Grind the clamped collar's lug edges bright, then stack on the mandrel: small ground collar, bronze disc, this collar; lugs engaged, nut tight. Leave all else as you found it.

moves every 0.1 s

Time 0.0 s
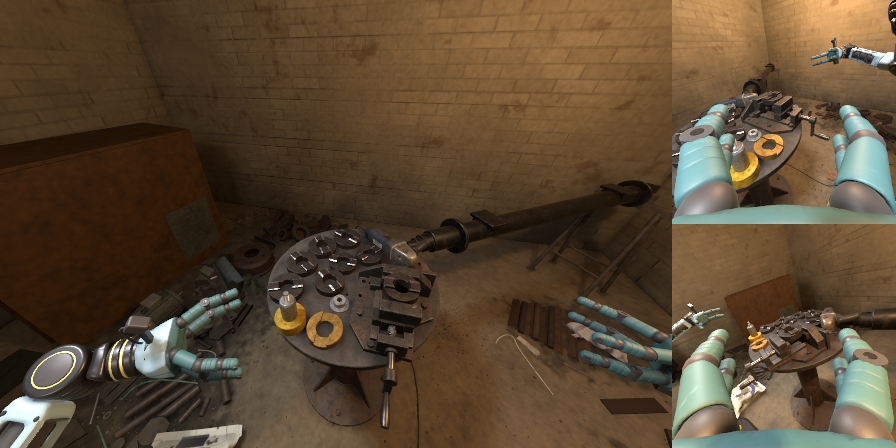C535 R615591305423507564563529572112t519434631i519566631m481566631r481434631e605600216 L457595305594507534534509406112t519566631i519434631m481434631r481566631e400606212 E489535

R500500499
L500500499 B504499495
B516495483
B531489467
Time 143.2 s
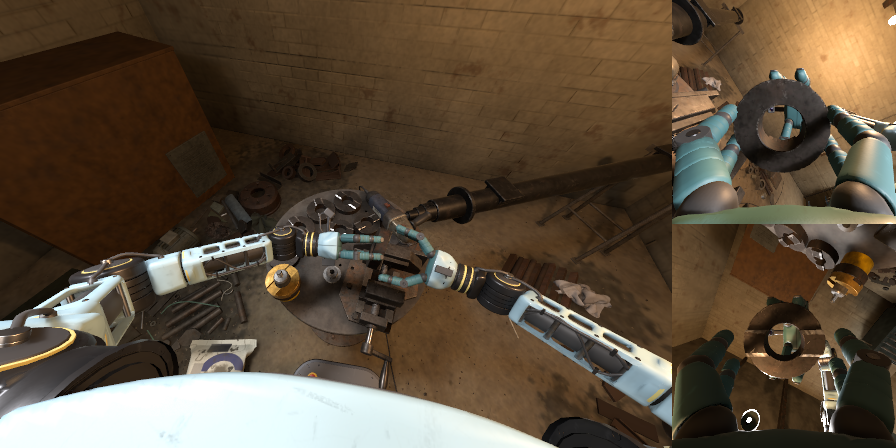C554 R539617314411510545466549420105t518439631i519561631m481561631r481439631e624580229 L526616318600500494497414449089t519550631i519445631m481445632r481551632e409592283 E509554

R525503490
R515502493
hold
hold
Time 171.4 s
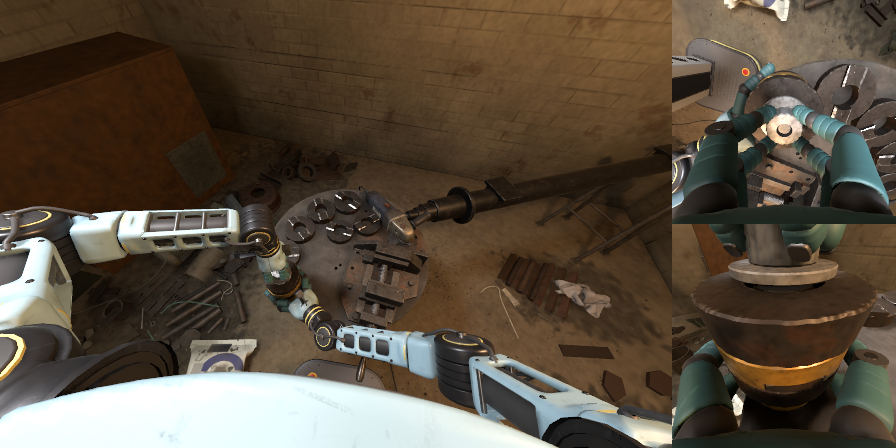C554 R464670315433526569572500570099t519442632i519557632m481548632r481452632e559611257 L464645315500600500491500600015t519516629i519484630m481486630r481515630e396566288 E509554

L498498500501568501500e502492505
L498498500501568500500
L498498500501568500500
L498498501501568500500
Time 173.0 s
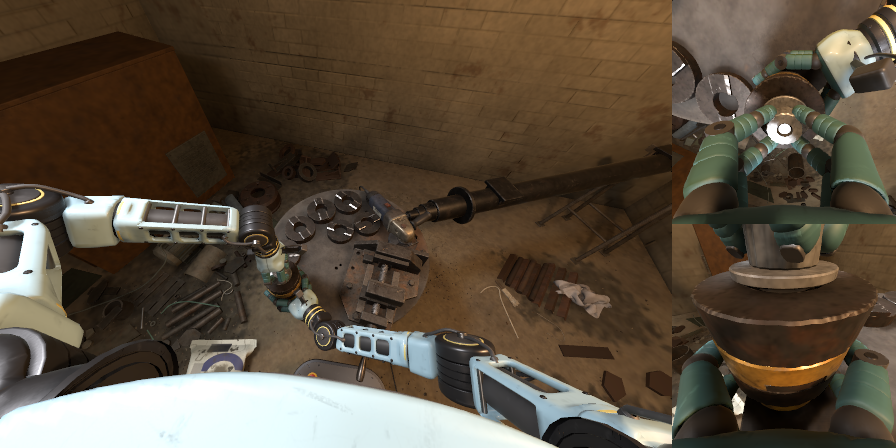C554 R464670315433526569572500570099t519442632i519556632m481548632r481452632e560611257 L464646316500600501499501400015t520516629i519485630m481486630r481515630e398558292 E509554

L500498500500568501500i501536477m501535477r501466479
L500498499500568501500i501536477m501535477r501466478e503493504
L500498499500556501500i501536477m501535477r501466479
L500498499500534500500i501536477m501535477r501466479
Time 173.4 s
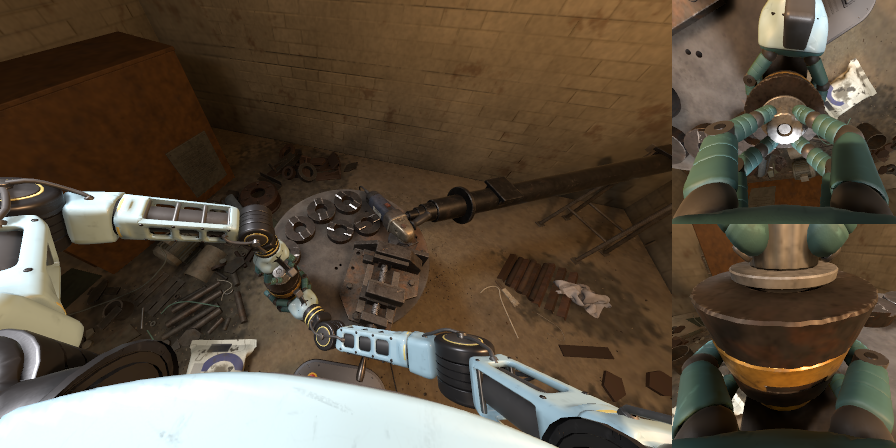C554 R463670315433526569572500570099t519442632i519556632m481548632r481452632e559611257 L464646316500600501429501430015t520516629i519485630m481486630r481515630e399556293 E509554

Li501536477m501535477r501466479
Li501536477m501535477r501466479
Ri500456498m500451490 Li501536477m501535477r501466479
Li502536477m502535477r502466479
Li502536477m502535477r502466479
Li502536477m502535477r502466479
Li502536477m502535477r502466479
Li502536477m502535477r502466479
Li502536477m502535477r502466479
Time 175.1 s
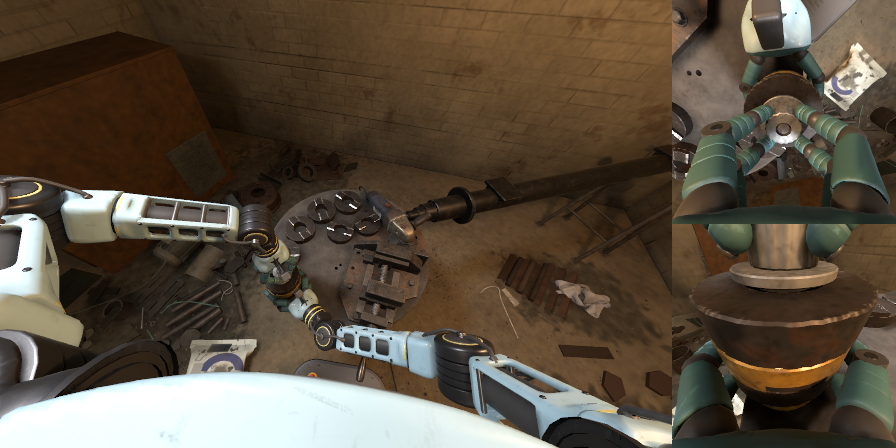C554 R464670316433526569572500570099t519441632i519556632m481549632r481452632e559611257 L464645316501600500421501439023t520519630i519480631m481482631r481519630e399556293 E509554

Lt499513501i500487499m500484499
Lt499507501i500491500m500489500
Li500497500m500497500r500503500
hold
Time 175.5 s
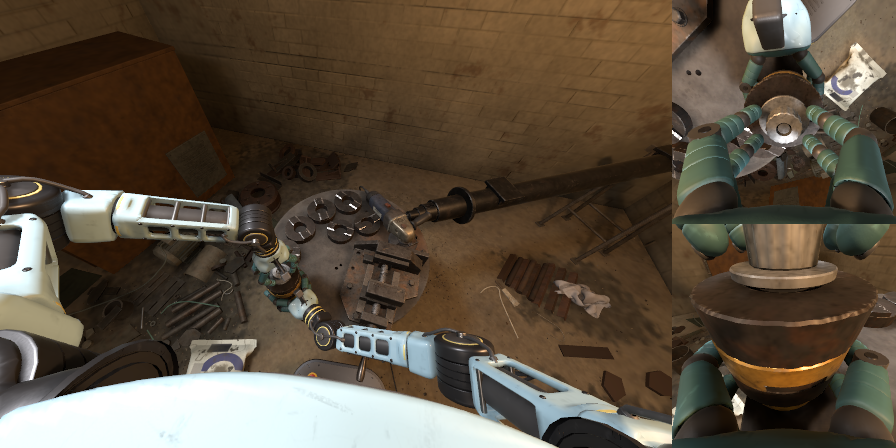C554 R464670316433526569572500570099t519441632i519556632m481548632r481452632e559611257 L464645316501600500421501439045t518530631i519469631m481469631r481530631e399556293 E509554

Rt500526503i500457499m500451490 L501499499500497500500i500501500
L501499499500478500500
L501500499500456500500
L501500499500440500500
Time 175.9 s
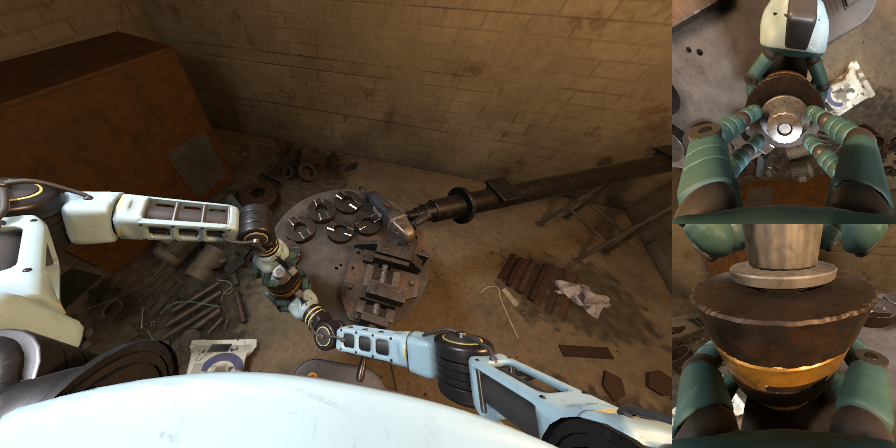C554 R464670316433526569572500570099t518442632i519556632m481548632r481451632e559611257 L464645316501600500443501418044t518530631i519470631m481470631r481530631e399557293 E509554

L501500498500434500500e498504498
L501499499500433500500
L501499499500432500500
L501499499500432499500
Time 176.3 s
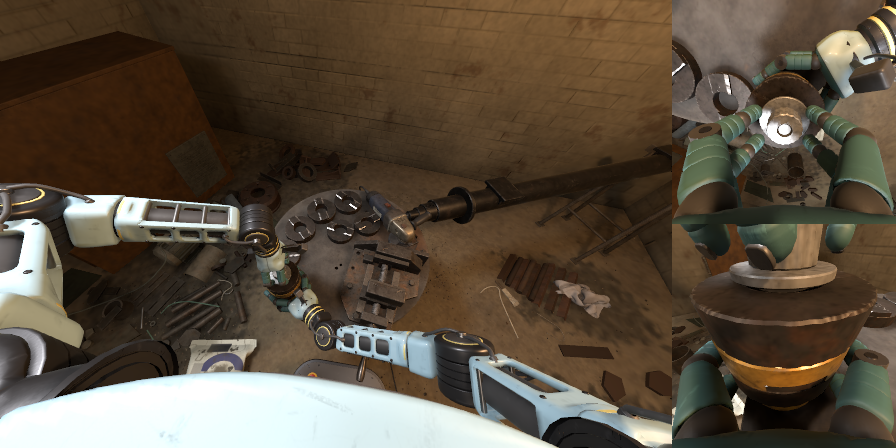C554 R464670316433526569572500570099t518442632i519556632m481548632r481451632e560611257 L464645316500600500520500402044t518530631i519470631m481470631r481530631e399558292 E509554

L501499499501432499500
L501500499501433500500e499505498
L501500499500433500500
L501500499500433500500
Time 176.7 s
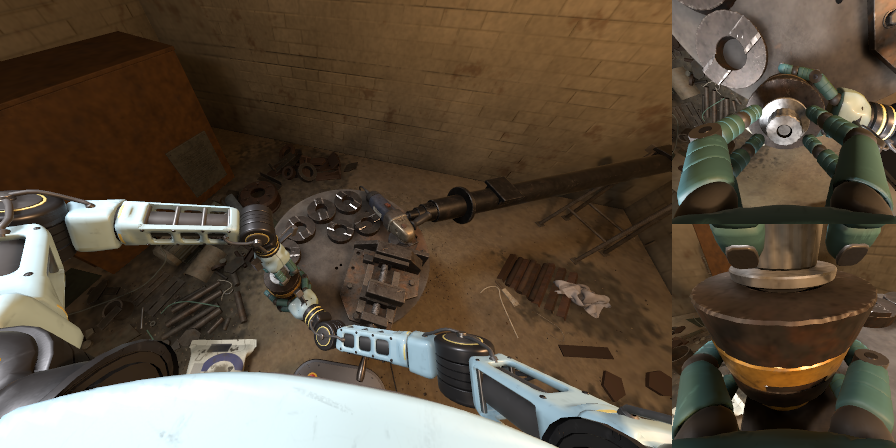C554 R464670316433526569572500570099t518442632i519556632m481548632r481451632e560611257 L464645316500600501585501447044t518530631i519470631m481470631r481530631e398561291 E509554

L501499499500432499500
L501499498500432500500
L501499498500432500500e499504498
L501500499500433500500
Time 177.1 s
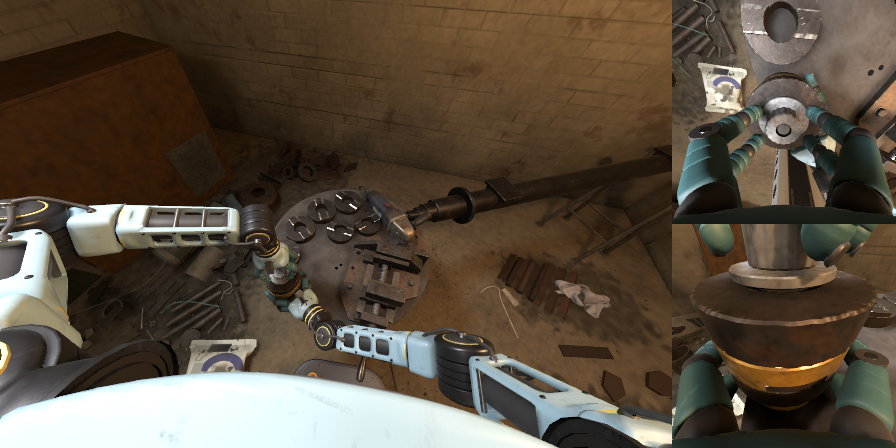C554 R464670316433526569572500570099t518442632i519556632m481548632r481451632e560611257 L464645316500600500597500525044t518530631i519470631m481470631r481530631e398563290 E509554

L501500499500433500500
L501500499500433500500
L501499499500432500500
L501499499501432500500e499503498
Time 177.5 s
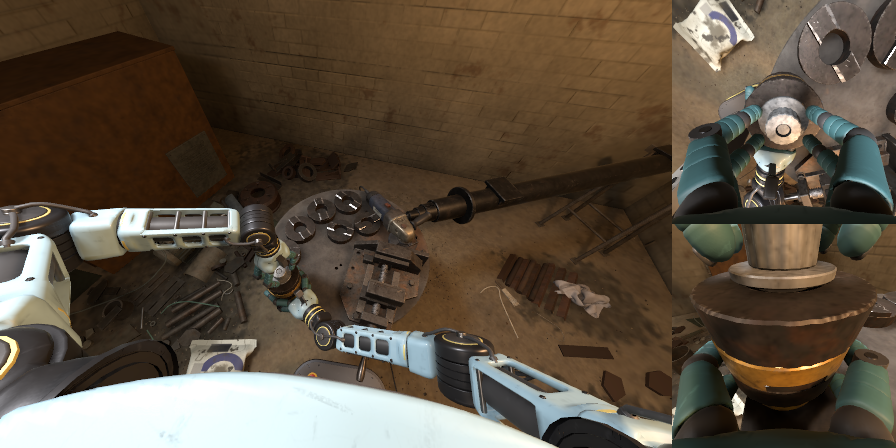C554 R464670316433526569572500570099t518442632i519556632m481548632r481451632e559611257 L464646316500600500549500587044t518530631i519470631m481470631r481530631e397565289 E509554

L501499499501432500500
L501500499500433500500
L501500499500433499500
L501500499500432499500
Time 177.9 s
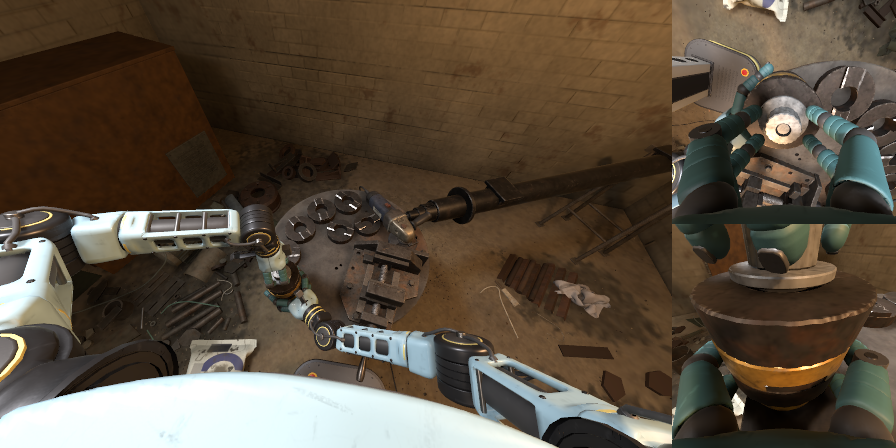C554 R464670316433526569572500570099t518442632i519556632m481548632r481451632e559611257 L464646316500600500470500596044t518530631i519470631m481470631r481530631e397567288 E509554

L500499499500432500500e498504497
L500499499500432500500
L501499499500433500500
L501500499500433500500
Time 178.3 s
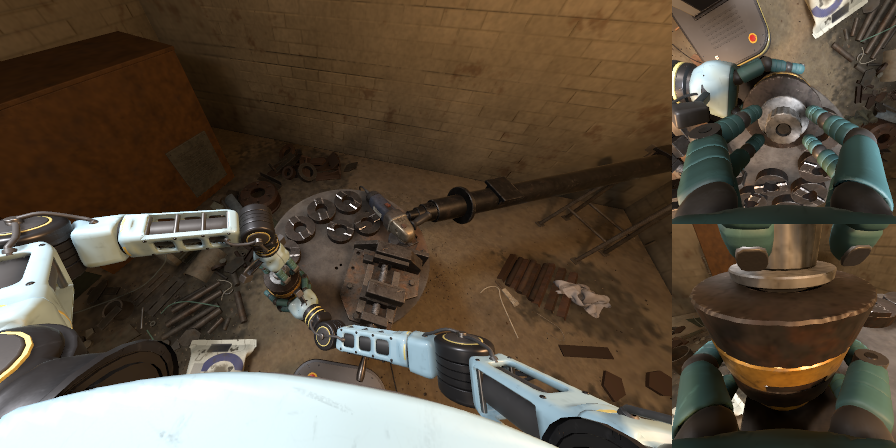C554 R464670316433526569572500570099t518442632i519556632m481548632r481451632e560611257 L464645316500600500410500544044t518530631i519470631m481470631r481530631e397568287 E509554

L501500499500436499500
L501500499500455499500
L501499499500476500500
L501499499
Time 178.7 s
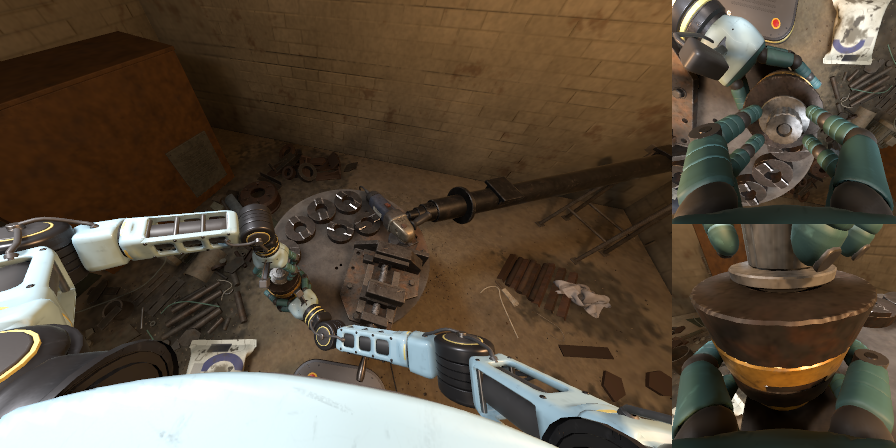C554 R464670316433526569572500570099t518442632i519556632m481548632r481451632e560611257 L464645316500600500400500496044t518530631i519470631m481470631r481530631e397570286 E509554

hold
Rt500526503i501458499m501451490r501548491
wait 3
L502499499
hold
hold
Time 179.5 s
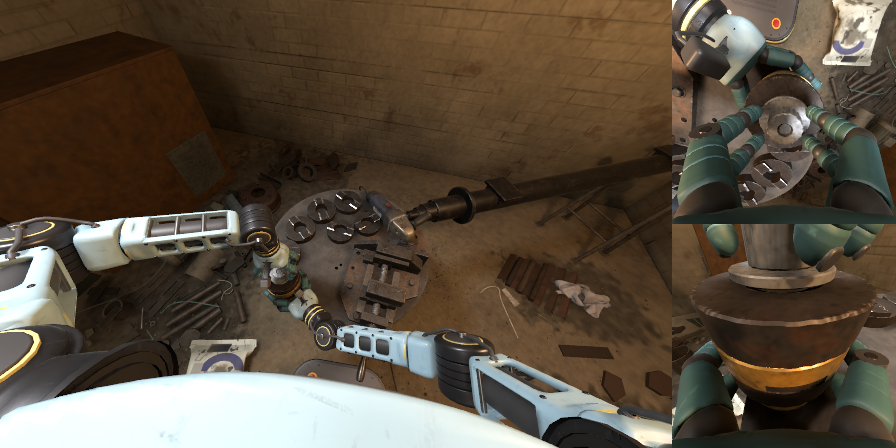C554 R464670316433526569572500570099t518442632i519556632m481548632r481451632e560611257 L464645316500600500400500495044t518530631i519470631m481470631r481530631e397570286 E509554

hold
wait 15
Lt500495500i500505500m500505500r500496500
hold
Lt500495500m500505500
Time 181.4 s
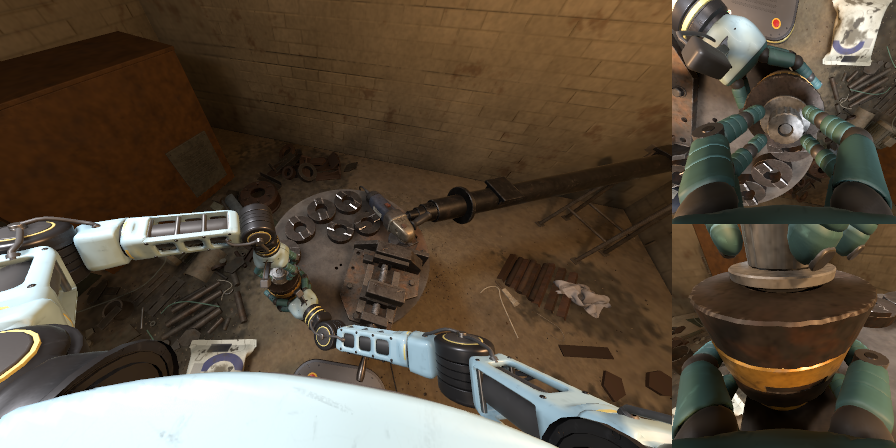C554 R464670316433526569572500570099t518442632i519556632m481548632r481451632e560611257 L464645316500600500400500495037t518526631i519473631m481473631r481527631e397570286 E509554

Lt500495500i500505500m500505500r500496500
Lt500495500i500505500m500505500r500496500
Lt500495500m500505500r500496500
Lt500501500i500504500m500505500r500496500
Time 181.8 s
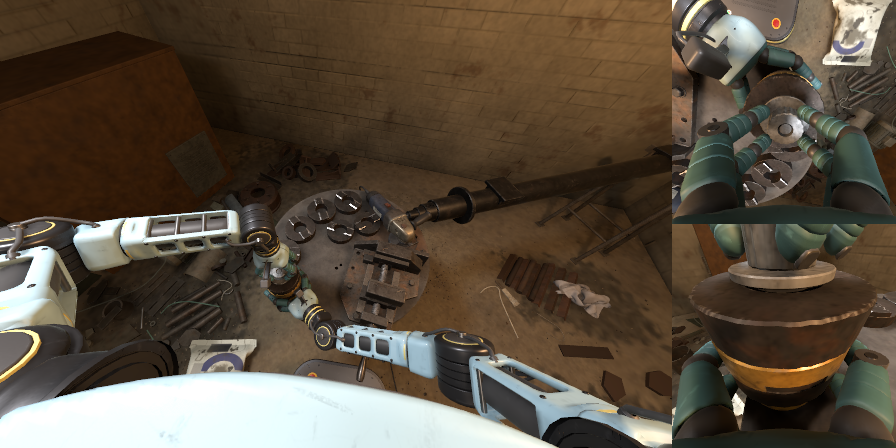C554 R464670316433526569572500570099t518442632i519556632m481548632r481451632e560611257 L464645316500600500400500495027t518522631i519479631m481480631r481522630e397570286 E509554

Lt500501500i500504500m500505500r500496500
Li500504500m500505500r500496501
Li500504500m500505500r500496500
Li500504500m500505500r500501500
Li500500501m500501500r500499500
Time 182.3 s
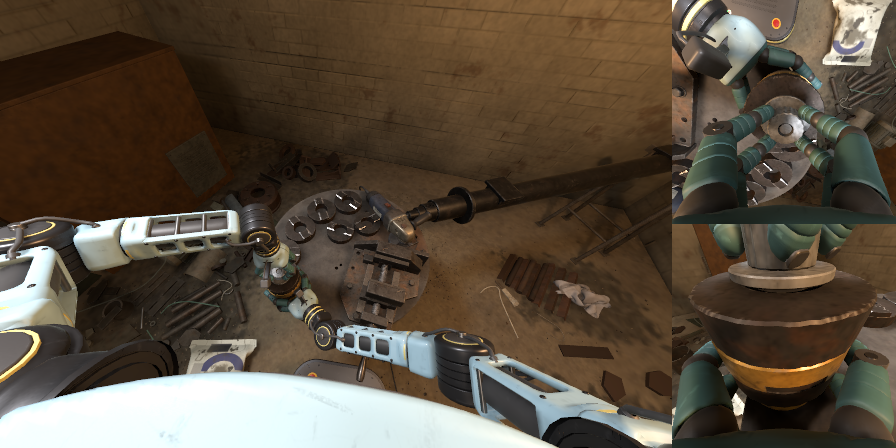C554 R464670316433526569572500570099t518442632i519556632m481548632r481451632e560611257 L464645316500600500400500495024t518523631i519482631m481484631r481521631e397570286 E509554

Lt500490497i500513495m500513495r500485495
Lt500480492i500527486m500526486r500470486
Lt500477490i500533481m500532481r500465481
Lt500484494i500527486m500526486r500472486
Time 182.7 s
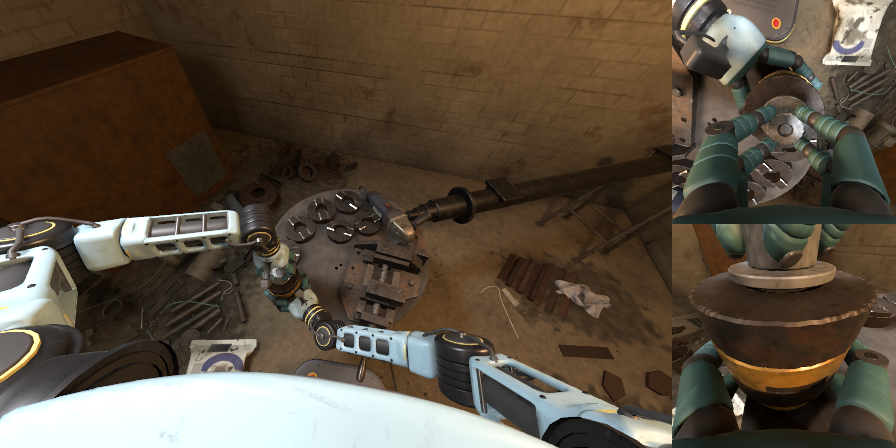C554 R464670316433526569572500570099t518442632i519556632m481548632r481451632e560611257 L464646316500600500400500495017t519518629i519485630m481487630r481517630e397570286 E509554

L501499498500511500500e500495502
L501499498500532500500
L501499498500552500500t499484494i500528485m500526485r500471485
L501499498500563500500m500526486r500472486
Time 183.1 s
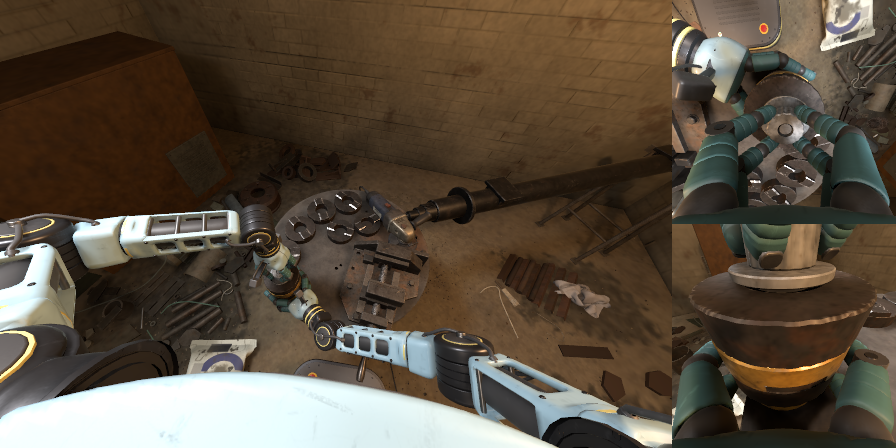C554 R464670316433526569572500570099t518442632i519556632m481548632r481451632e559611257 L464646316500600500406500534017t519518630i519484630m481487630r481517630e397569287 E509554

L501499499500566501500t499483493i500530483m500528484r500470484
L500499499500567501500t499480491i500533479m500531480r500466480
Ri501459499m501451490r501549490 L500499499501568501500t499478489i500536476m500534477r500463477e501492505
L500499500501568500500t499478490r500464477
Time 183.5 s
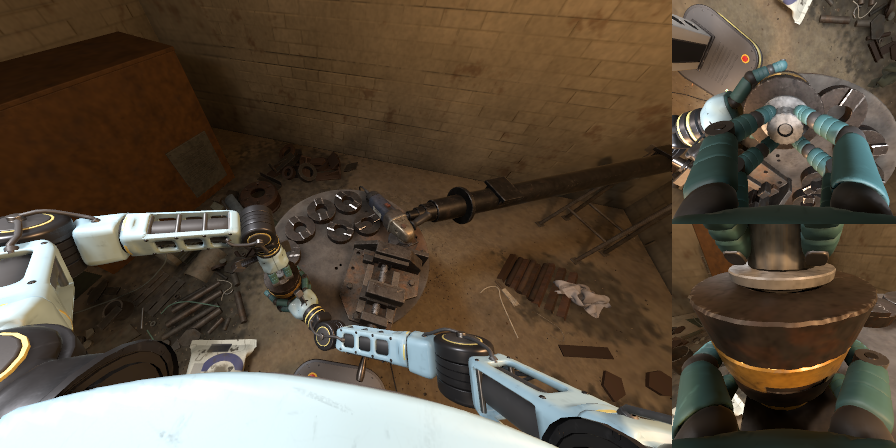C554 R464670316433526569572500570099t518442632i519556632m481548632r481451632e559611257 L464646316500600500460500592017t519517629i519485630m481488630r481516630e397568288 E509554

L500498500501568500500i500536477
L500498501500568501500t499479490
L501498501500568501500
L501498501501567501500
